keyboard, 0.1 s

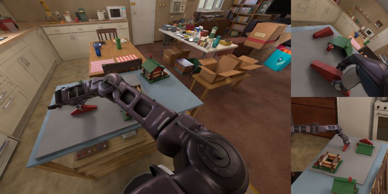R -403 482 386, 0 100 1, -37 -1 93, 28, tips 13 19 104, 20 59 105, 5 59 105, -8 34 55, -18 33 50. Base. Head -42 45. Camera 1361, 0 71 70, 100 0 0

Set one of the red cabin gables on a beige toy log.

> x8 thumb 0 5 0 index 1 -5 0 middle 0 -6 0
